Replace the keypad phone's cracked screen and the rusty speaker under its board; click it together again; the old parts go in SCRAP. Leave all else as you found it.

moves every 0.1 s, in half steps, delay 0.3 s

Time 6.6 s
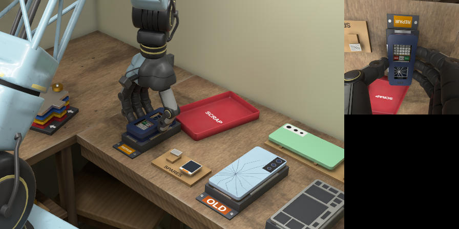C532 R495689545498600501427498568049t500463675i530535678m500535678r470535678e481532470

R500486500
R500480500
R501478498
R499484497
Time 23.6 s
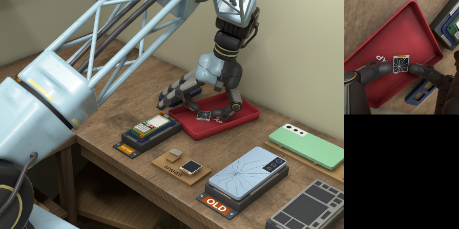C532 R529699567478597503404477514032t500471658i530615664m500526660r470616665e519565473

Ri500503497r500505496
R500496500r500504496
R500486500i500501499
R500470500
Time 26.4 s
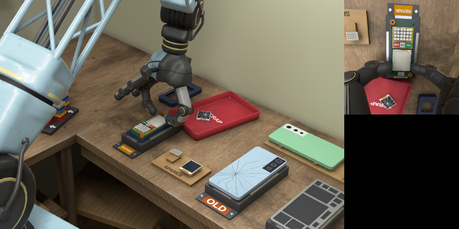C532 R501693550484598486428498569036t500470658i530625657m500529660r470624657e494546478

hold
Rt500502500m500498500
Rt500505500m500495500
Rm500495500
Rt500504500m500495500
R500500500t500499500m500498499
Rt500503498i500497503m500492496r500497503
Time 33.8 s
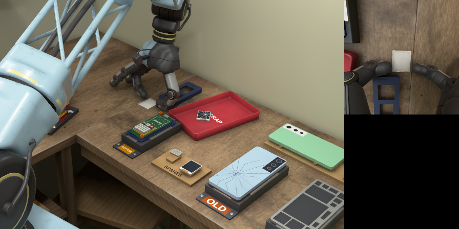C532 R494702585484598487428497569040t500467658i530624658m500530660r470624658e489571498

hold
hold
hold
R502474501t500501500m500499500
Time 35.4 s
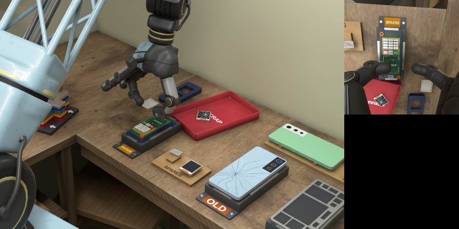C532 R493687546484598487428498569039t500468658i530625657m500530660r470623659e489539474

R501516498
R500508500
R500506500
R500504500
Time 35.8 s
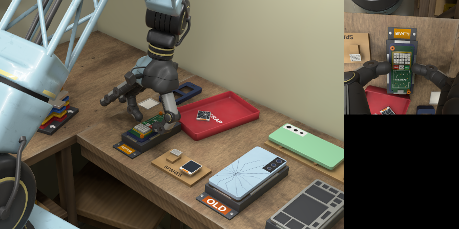C532 R493692542484598486428498569039t500468658i530625657m500530660r470623659e490539473

hold
hold
hold
Rt500503500m500497500r500502498
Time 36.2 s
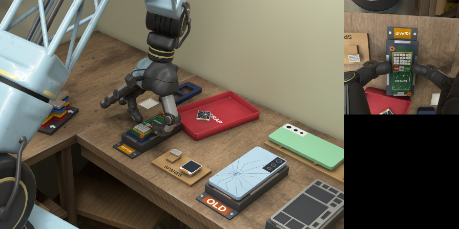C532 R493693542484598486428498569039t500468658i530625657m500530660r470623659e490540474

Rt500505500m500495500
R500498500500498500500t500501500
Rt500499500m500495501
R498498499t500502498i500499501m500496498r500502498
Rt500507497i500496503m500491496r500499501
R501498498t500511495i500493506m500485492r500495504
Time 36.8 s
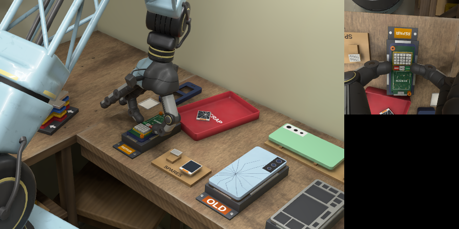C532 R493693542484598486427498569035t500468659i530625657m500527661r470622659e490540474

Rt500512496i500493506m500483492r500492506
R500498500i500492506r500491507
Ri500492506r500492506
Ri500492506r500492505
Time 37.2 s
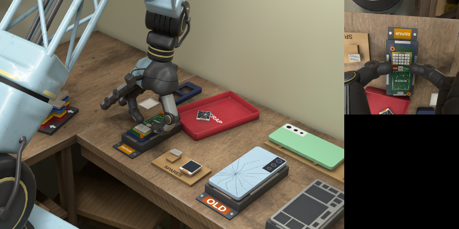C532 R492693542484598486427498569032t500470658i530619662m500525660r470617663e490540474

R500498500i500492505r500494504
Ri500492505r500495503
Ri500495503r500494503
Ri500494503r500496502
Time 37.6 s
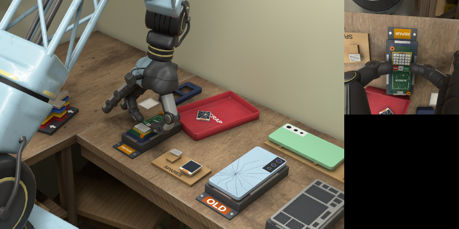C532 R492692542484598486427498569031t500471658i530611668m500526660r470608670e490540474

R501498498r500496502
Rt500511494r500495502
R500498500i500495502
R500498500
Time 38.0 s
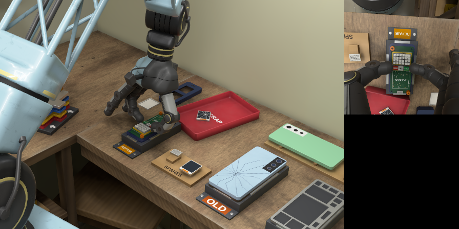C532 R492692542484598486427498569031t500471658i530603673m500525660r470602673e490539474

Ri500495502r500496502
hold
R500498500
hold
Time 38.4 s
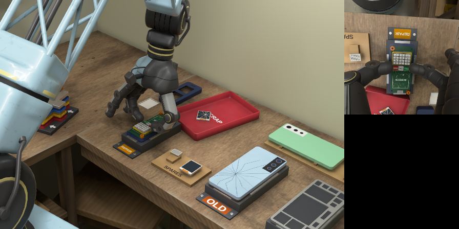C532 R493692542484598486427498569031t500471658i530597675m500526660r470597675e490539474

hold
hold
R500496500
R500490500
R500484500
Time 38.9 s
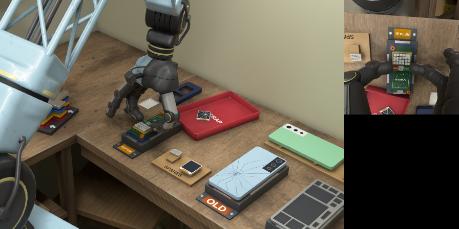C532 R493692542484598486427498569031t500471658i530595676m500526660r470595677e490539473

R500482500
R501488498
hold
hold
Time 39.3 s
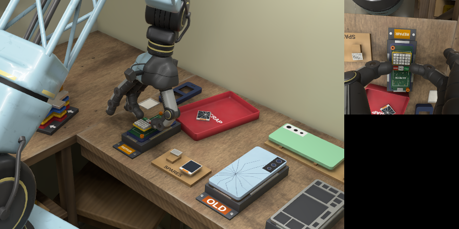C532 R492689542484598486427498569031t500471658i530595676m500526660r470595677e489538472

hold
R487496521t500509495m500486494
R473494545t500507496i500499501m500489495
R458496567501500498500t500506497m500491496
R449498579t500505497m500492497
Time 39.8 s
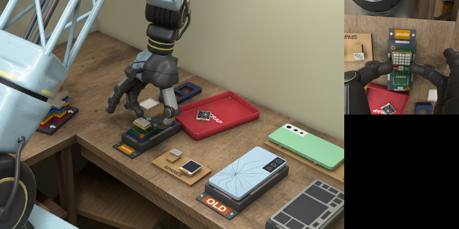C532 R492688542484598486427498569031t500471658i530595676m500526660r470595677e489538473

R446502586m500493497
R449510583502498501500t500504498
R461536564m500494498
R475560540503500499500
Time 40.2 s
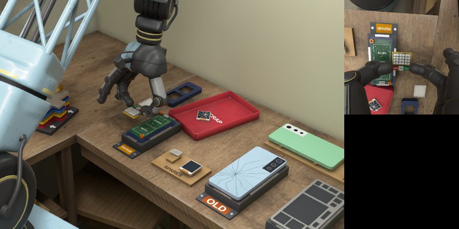C532 R483687557485598486427498569032t500471658i530595677m500526660r470595677e483543482

R488564519t500503498i500501499m500495498
R496550505r500501499
R501528498502500501500t500503499i500502499m500494497r500500499
R499522497i500503499r500499500
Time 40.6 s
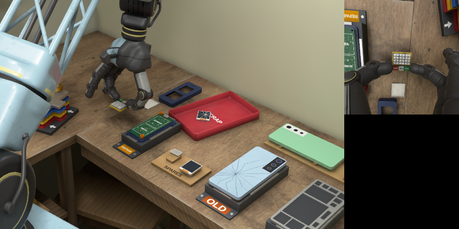C532 R475694568485598486427498568032t500471658i530594677m500526661r470595677e481551490

R498518499r500498501
Ri500502499m500495498r500497502
Rr500498502
Ri500501499
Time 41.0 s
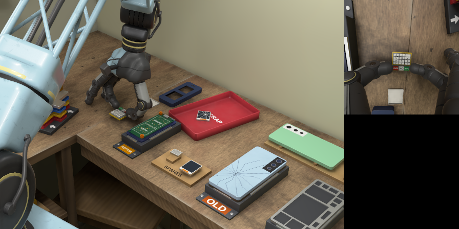C532 R475700569483598491427494568032t500471658i530597675m500526660r470601672e484554490

Rt500502499m500496499r500497502
Rt500501500m500499500r500498501
Rt500499500i500500501m500501500r500499500
hold
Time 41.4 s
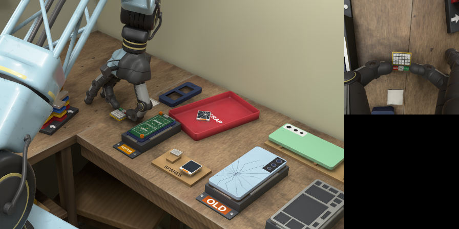C532 R475700569483598491427494568032t500471658i530598675m500526660r470604671e484554491

Rt500498500i500499501m500502500r500497501
Rt500498500m500502500r500496502
Rt500496500m500504500
Rt500496500i500509495m500505500r500500501
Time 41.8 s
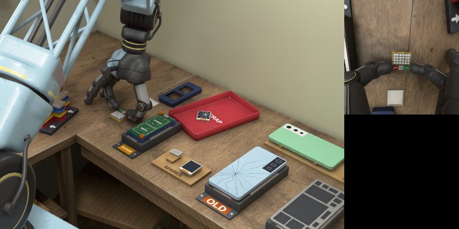C532 R475701569483598491427494568033t500470658i530599675m500526660r470606670e484554491

Ri500515491r500510495
Ri500520487r500511493
Ri500517487r500513490
Ri500512490r500510492
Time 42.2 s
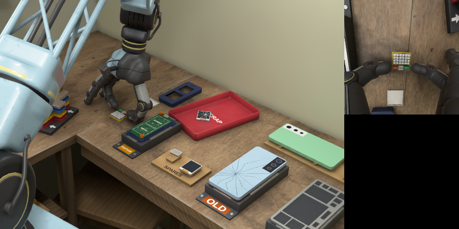C532 R475701569483598490427495568041t500466658i530605672m500531661r470610668e483554491

Ri500508494r500512490
R500498500r500505496
R500494500r500499500
R501484498r500497503
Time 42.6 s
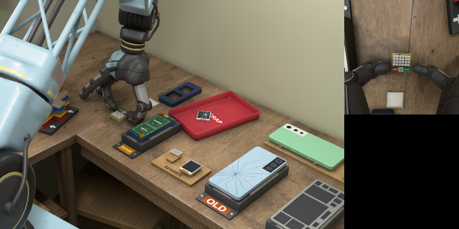C532 R475702569485598488427497568043t500466658i530622659m500532661r470626656e482555492

R501478498
R500484500
R500494500
hold
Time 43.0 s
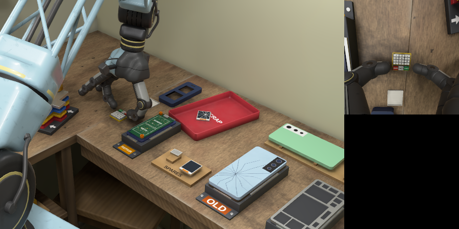C532 R475699569485598487427497568043t500465658i530624657m500532661r470626656e482554491

hold
R500476500t500505500m500496500
R501454496t500508500m500492500
R511442472504500500500t500511500m500489500
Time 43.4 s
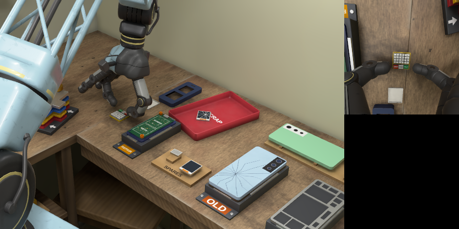C532 R475698569485598487427498568043t500465658i530624657m500532661r470625657e481553491

R522450444508502497500t500511500m500488500
R531468422512502496500t500509500m500494500
R532488411515502495500t500507500m500494500
R535500408515502495500t500498498m500495497r500499501
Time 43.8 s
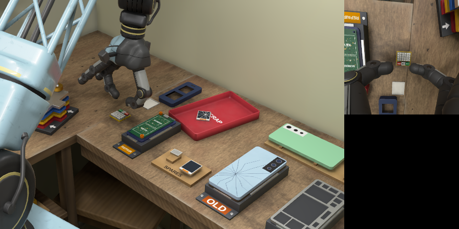C532 R478688563486599491427496568024t500475658i530624657m500522661r470625657e481543483

R535500408515502495500t500506495i500495504m500481490r500496503
R533504412513500494500t500499500i500501499m500499500r500499500
R530510420510500496500t500500501i500501499m500502502r500501499
R522520444507500499500t500501502m500508505
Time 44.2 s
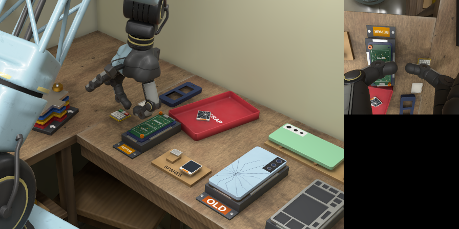C532 R484686547489599501428491569013t500479658i530624657m500516659r470625657e483533471

R512528470503502499500
R504526491
R501516498
R501508498
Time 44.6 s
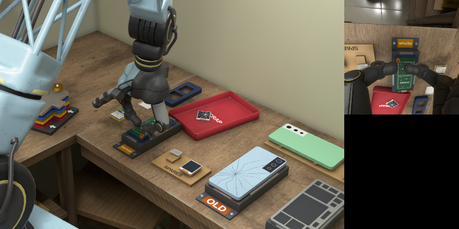C532 R490689533491599509428487568011t500480658i530624657m500514660r470625657e486527460

R500506500
hold
hold
hold
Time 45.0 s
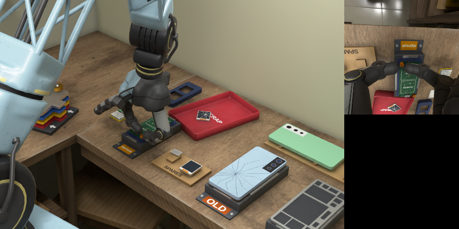C532 R490693532491599508428488568010t500482658i530624657m500515660r470625657e487528461

Rt500505500m500497500
Rt500506500m500495500
hold
Rt500505500m500495500
Rt500499500m500498500
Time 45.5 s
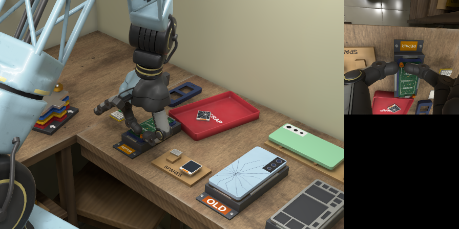C532 R490693532491599508428488568009t500482658i530624657m500515660r470625657e487528462

Rt500508494i500497502m500486491r500497503
Rt500517487i500493506m500473479r500493506
Rt500524481i500492506m500464468r500493506
Ri500492506m500464469r500492506
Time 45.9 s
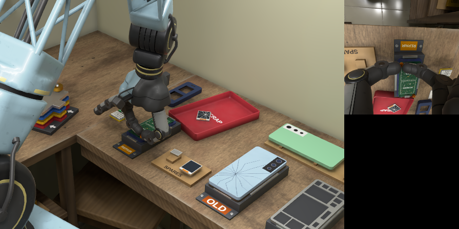C532 R490693532491599508428488568002t500487659i530624657m500511661r470625657e487528462

Rt500525481i500492506m500463468r500492506
Ri500492505r500492506
Ri500492505r500492505
R500500500i500492505r500492505
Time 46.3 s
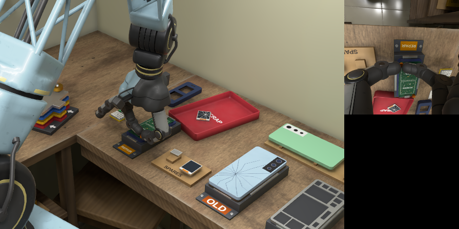C532 R490693532491599508428488568001t500487658i530616663m500511660r470618663e487528462

Ri500492505r500492505
Ri500492504r500492505
R500498500i500491504
Ri500492504r500496502
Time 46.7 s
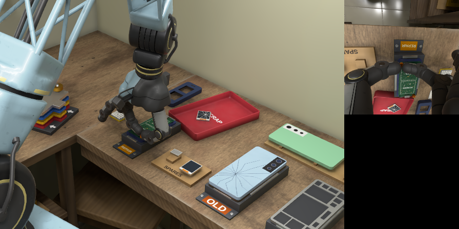C532 R490693532491599508428488568001t500487658i530607669m500511661r470608670e487528462

hold
hold
R500498500r500498500
hold
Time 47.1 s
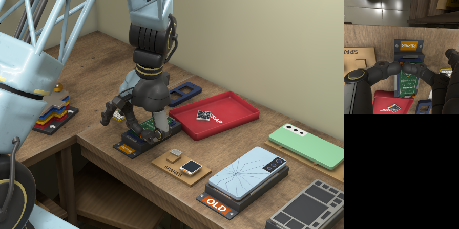C532 R490693532491599508428488568001t500487659i530597675m500511661r470600674e487528462

Rr500497501
R500496500r500497501
hold
hold
hold
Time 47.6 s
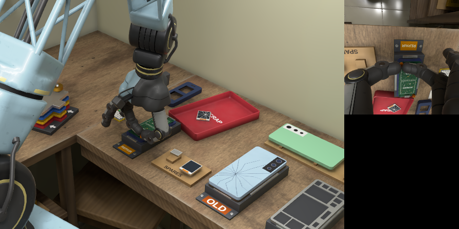C532 R490693532491599508428488568001t500487659i530594676m500511661r470597675e487528462

hold
hold
hold
hold
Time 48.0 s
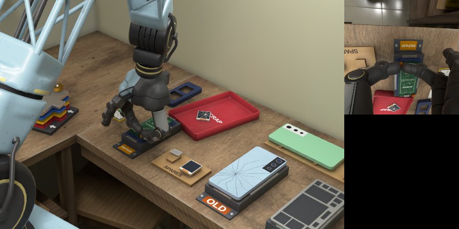C532 R490692532491599508428488568001t500487659i530594676m500511661r470595676e487528461

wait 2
R500498500
R500496500
R500496500
R500496500
R500496500
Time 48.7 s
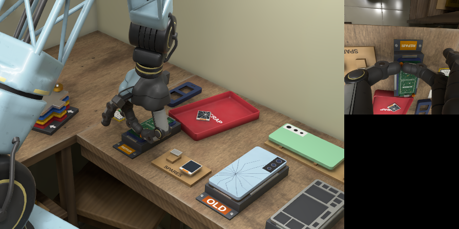C532 R490692532491599508428488568001t500487659i530594676m500511661r470595676e487528461

R501496498
R501496498
R500494500
R500492500
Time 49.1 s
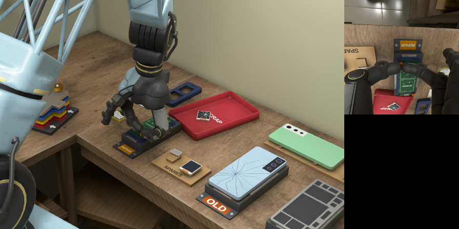C532 R490691532491599508428488568001t500487659i530594676m500511661r470595676e487527461

R500492500
R500488500
R500486500
R500490500
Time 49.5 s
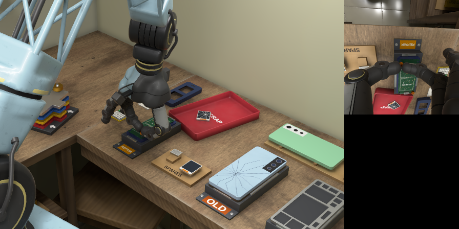C532 R490690532491599508428488568001t500487659i530594676m500511661r470595676e486527460

hold
hold
hold
R495498522t500524481m500465470
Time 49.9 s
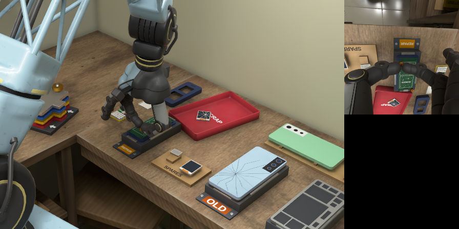C532 R490688532491599508428488568001t500487659i530594676m500511661r470595676e486526459

R491496548t500521484i500497501m500468475r500497501
R490496573499498497500t500518487i500495502m500472480r500495502
R487498585497500497500t500515489i500493503m500477484r500493503
R483500595497500497500t500512491i500494502m500482488r500494503e475534561
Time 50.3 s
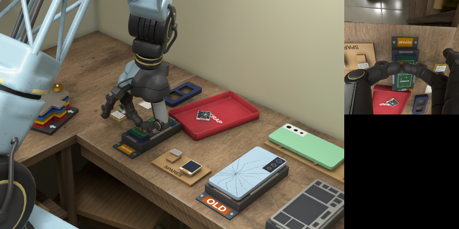C532 R489688537491599508428488568001t500487659i530594676m500511661r470594676e485527461

R484500597t500508494i500497501m500487493r500497502e475536561
R485502595499500497500t500507495i500502499m500490494r500502500e479540558
R486510589499500497500t500506495i500505498m500491495r500504498
R487536568499500497500t500506496i500506498m500492495r500505498
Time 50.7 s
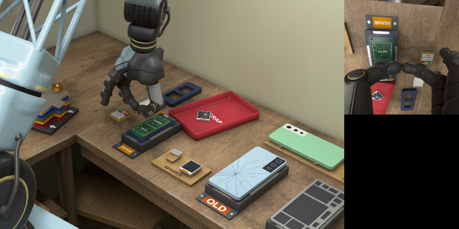C532 R486687554493600506428491568001t500486659i530587679m500511661r470588679e482532470

R493558545t500505496r500504498
R497560518i500503499m500493496
R500546504r500502499
R501524498t500504497i500502499m500494496r500502499
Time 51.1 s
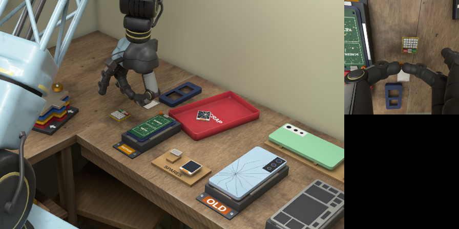C532 R483692571494600504428493569001t500486659i530592677m500511661r470592678e478542483

R501510498i500502499r500502499
R501506498i500502499r500502499
Ri500502499m500494497r500502499
Ri500502499r500502499
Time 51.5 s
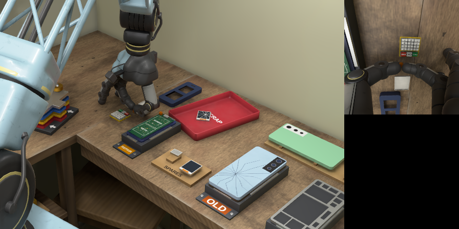C532 R483700572494600505428492569001t500486659i530595676m500511661r470595676e480548488

Ri500502499r500502499
Rt500503498m500496498
Rt500501499i500499500m500498499r500499500
Rt500499500m500501500
hold
Rt500498500i500499501m500502500r500499501
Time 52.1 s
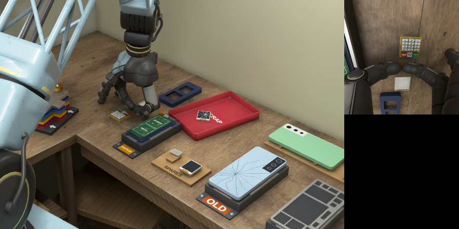C532 R483701572494600506428492568001t500486659i530598675m500511661r470598674e480549488

Rm500502500
Rt500496500m500504500
Rr500498501
Ri500498501
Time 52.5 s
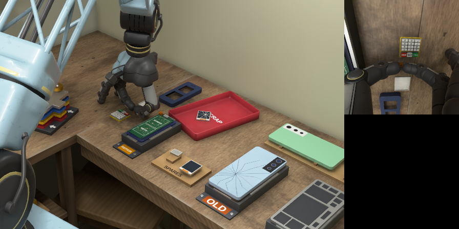C532 R483701572494600505428492569004t500485659i530598674m500512661r470598674e480549488

hold
Ri500498501r500498501
R500500500r500497501
R500496500i500497501
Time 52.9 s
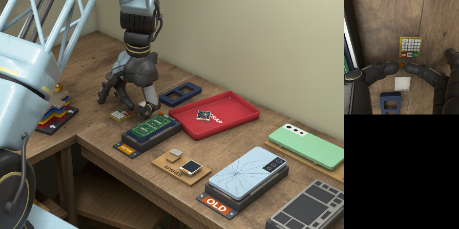C532 R483701572494600506428492569010t500482658i530597675m500515661r470598675e480549488

R501486498
R501480498i500498501
R500484500i500512494r500510495
Ri500520489r500516492
Rt500501499i500520488m500500499r500521488
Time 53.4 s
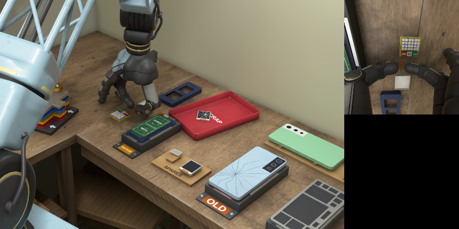C532 R483699572495600505428492569011t500482658i530595676m500516661r470595675e479548487

Ri500518488r500516490
R500494500i500512491r500514490
R501470498i500508494r500509493
R504446495500494500500i500503497r500506495
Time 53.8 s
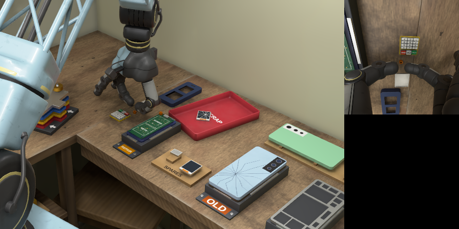C532 R483698572495600505428493569010t500482658i530614666m500515660r470613666e479547487

R520444482502468501500
R538460470501440503500
R547480463500428504500
R545494464502424505500
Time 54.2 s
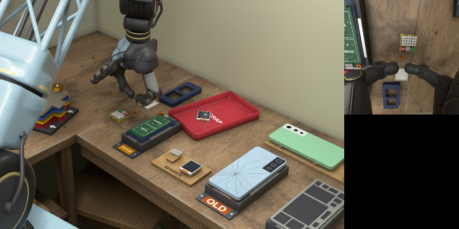C532 R485689571494600505421493561010t500482658i530623658m500515660r470624658e480542482

R542502465502424505500
R544504466500428504500
R538514470500444504500
R529522477499464502500
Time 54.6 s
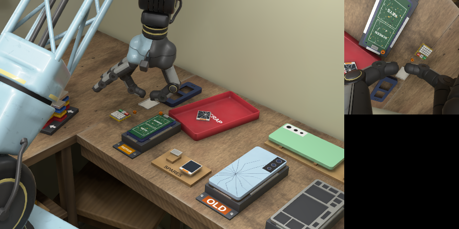C532 R494686563490599501401490510010t500482658i530624657m500515660r470624657e496543473

R514520486500484500500
R503508497500496500500
hold
hold
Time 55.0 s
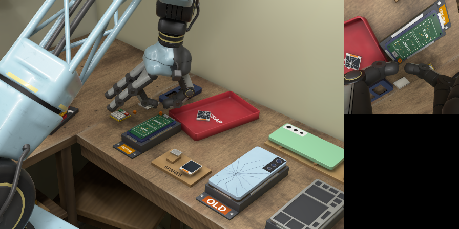C532 R501690558488599498403488480010t500482658i530624657m500515660r470624657e504547470

R501510498
R501518498
R501516498
R500508500
